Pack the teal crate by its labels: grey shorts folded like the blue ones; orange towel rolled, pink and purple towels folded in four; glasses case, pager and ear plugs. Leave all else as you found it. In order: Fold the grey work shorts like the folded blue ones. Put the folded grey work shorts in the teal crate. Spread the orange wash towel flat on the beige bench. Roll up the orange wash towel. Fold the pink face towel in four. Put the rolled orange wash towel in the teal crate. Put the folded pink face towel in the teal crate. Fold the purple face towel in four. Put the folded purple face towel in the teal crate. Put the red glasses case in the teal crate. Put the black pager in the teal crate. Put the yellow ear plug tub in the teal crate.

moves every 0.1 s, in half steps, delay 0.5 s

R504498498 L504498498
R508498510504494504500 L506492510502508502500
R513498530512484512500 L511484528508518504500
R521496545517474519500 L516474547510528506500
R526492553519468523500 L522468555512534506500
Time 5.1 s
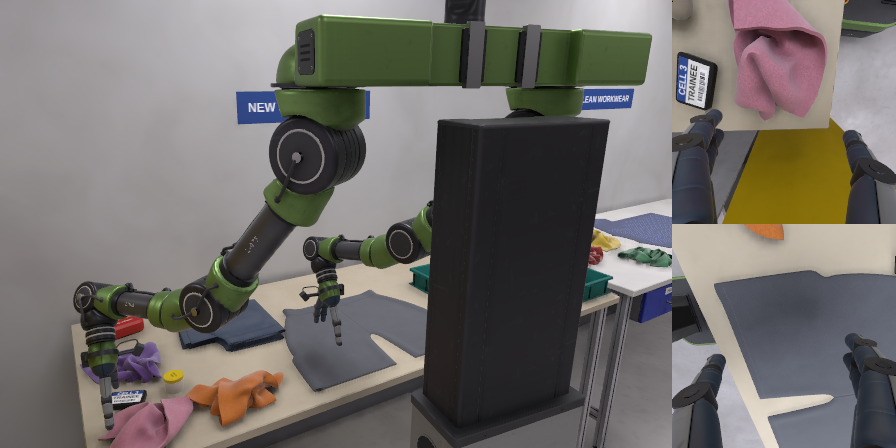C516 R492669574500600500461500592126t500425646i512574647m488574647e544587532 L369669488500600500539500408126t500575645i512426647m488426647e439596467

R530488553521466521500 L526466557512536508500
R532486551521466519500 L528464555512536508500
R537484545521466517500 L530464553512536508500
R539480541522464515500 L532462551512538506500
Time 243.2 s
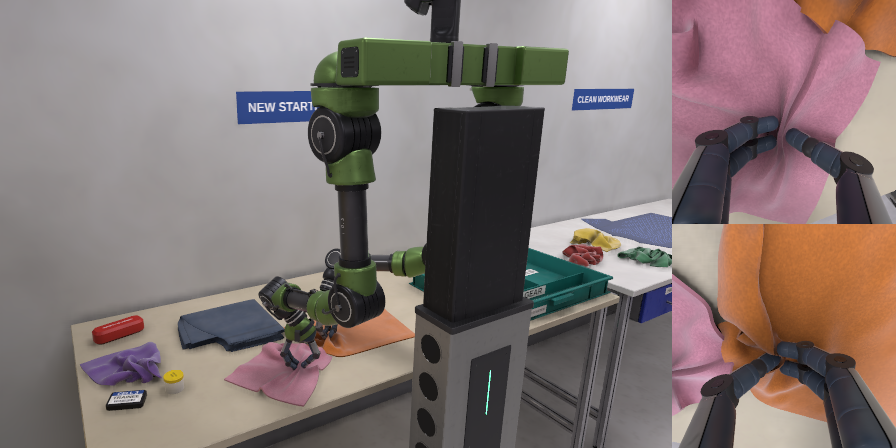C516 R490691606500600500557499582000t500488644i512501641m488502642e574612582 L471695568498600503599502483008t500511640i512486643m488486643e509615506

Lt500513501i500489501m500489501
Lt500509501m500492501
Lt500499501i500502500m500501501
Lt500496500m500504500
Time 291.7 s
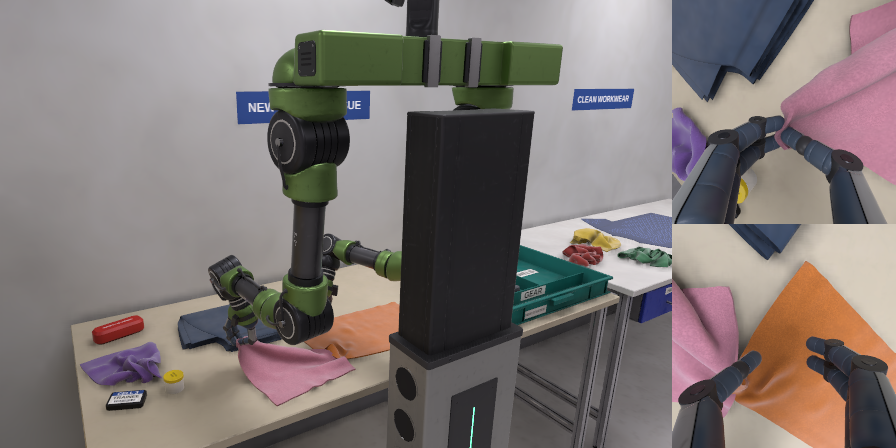C516 R484677606491598515526487596049t500466645i512532647m488532647e558612556 L428675566480592534583534456000t500505640i512492644m488492644e478615488

R536500509 L534500507 B503511500
R532498507 L532498507 B502510500
R528498505 L526498507 B502509500
R522498505 L522498505 B502507500
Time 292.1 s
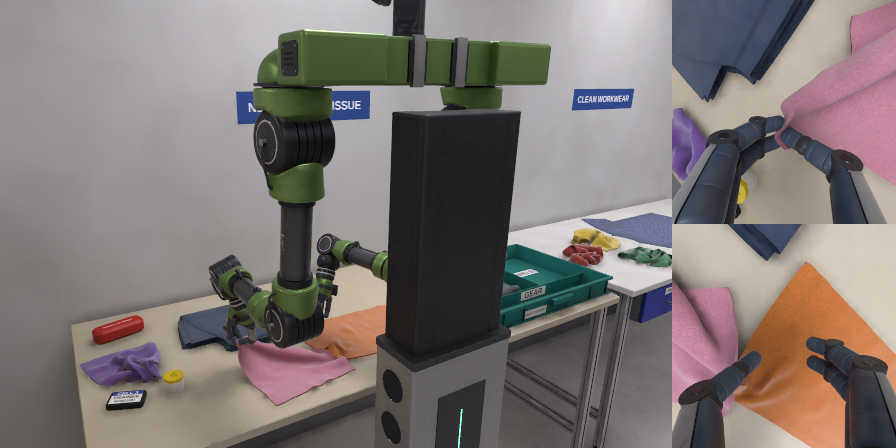C516 R484677606491598515525487596049t500466645i512532647m488532647e555613554 L428674566480592534583534457000t500505640i512492644m488492644e475615485

R516500503 L516498503 B501504500
R512500502 L512498502 B501502500
hold
hold
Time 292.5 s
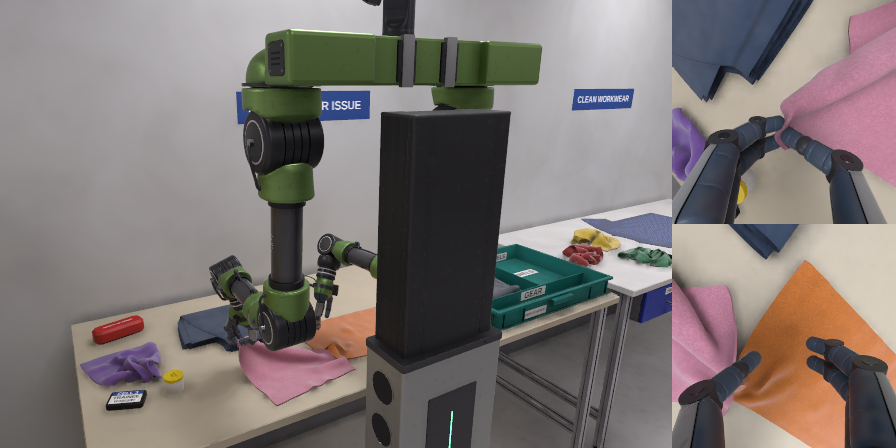C516 R485677606491598515525487596049t500466645i512532647m488532647e553613551 L428675566480592534583534457000t500505640i512492644m488492644e471616482

hold
hold
hold
R480506487500486498500t500501500i500499500m500499500 L504498492
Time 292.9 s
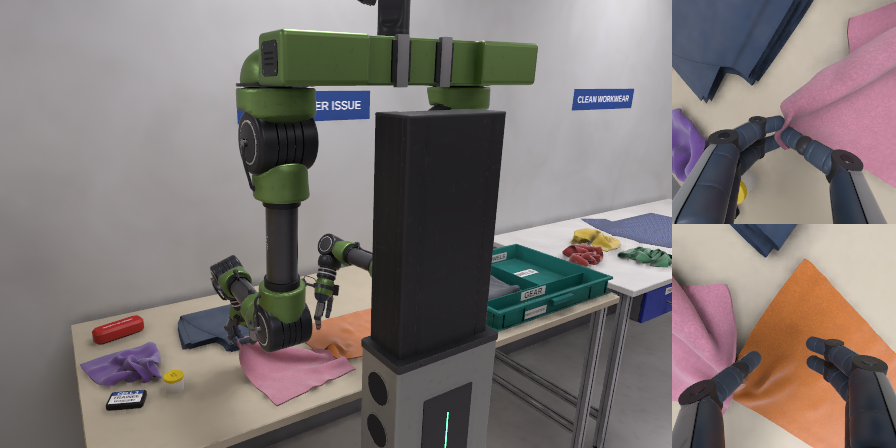C516 R486677606491598515525487596049t500466645i512532647m488532647e552613550 L429674567480592534583534457000t500505640i512492644m488492644e469616481

R461514475502470496500 L508496488502502502500
R445518466502458494500t500504499i500496499m500496499 L511496482
R439520462502454492500t500502500i500498500m500498500 L513496480502504502500
R437520460502454492500t500505499i500496499m500496499 L513496480502504502500
R437522460502454492500t500501500i500499500m500499500 L513496480502504504500
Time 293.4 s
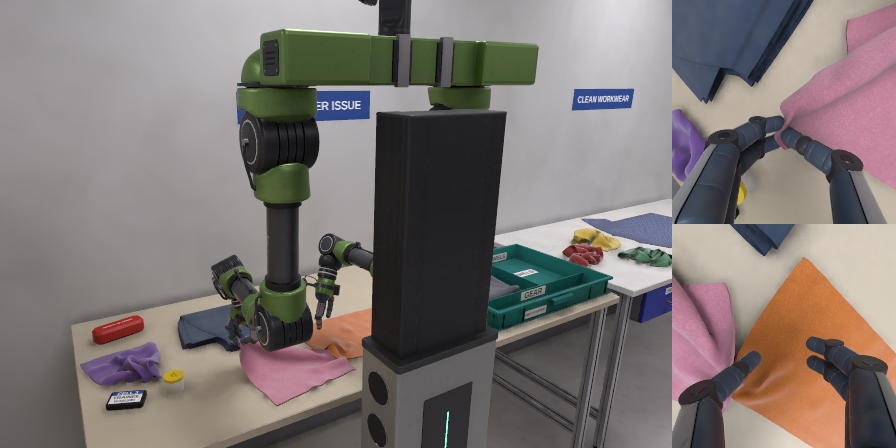C516 R486677606491598515525487596049t500466645i512532647m488532647e552613550 L429674567480592534583534457000t500505640i512492644m488492644e469616481

R439522460502452494500t500503500i500497500m500497500 L513496480
R441522462502452494500t500499501i500500501m500500501 L513496482502502502500
R451528466496454492500i500501500m500501500 L508498486
R461534473492456490500
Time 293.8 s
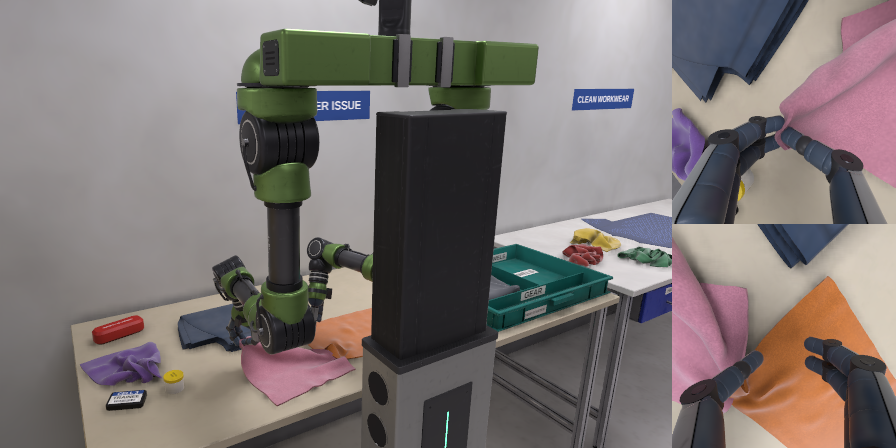C516 R479680602492599515506486599044t500469645i512530646m488530646e547612553 L430674565480592535583535456000t500505640i512492644m488492645e471616478

R471540479488456488500
R477542481486458488500
R487540484486470490500
R496536486488484492500t500502500i500497500m500497500
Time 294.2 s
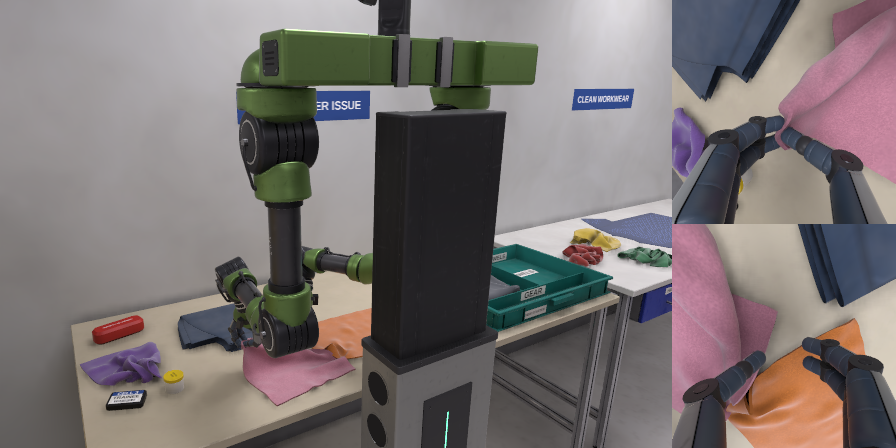C516 R469684596492599514480485597039t500471645i512528647m488528647e538609555 L432674562479591536581537455000t500505640i512492644m488492645e473615475

R502524488492494496500t500506498i500496499m500496499
R506512490t500504500i500497500m500497500
R506504492t500506499i500496500m500496500
R506504492t500517495i500487497m500487497
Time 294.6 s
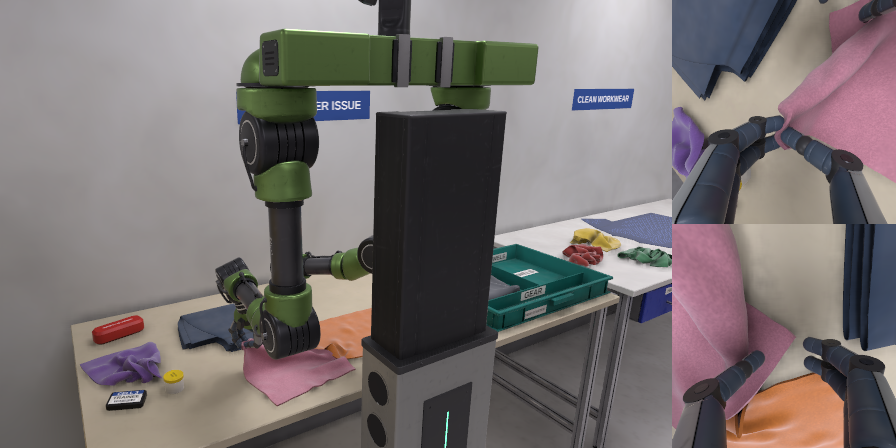C516 R463690592496600507456492589042t500470646i512529646m488529646e526603560 L432674561479591536581537455000t500505640i512492644m488492645e473615474

R506504492t500529487i500476492m500477492 L502498500
R506502492t500529485i500475490m500475490
R506498492t500520490i500481493m500481493
R508498490t500514494m500485495
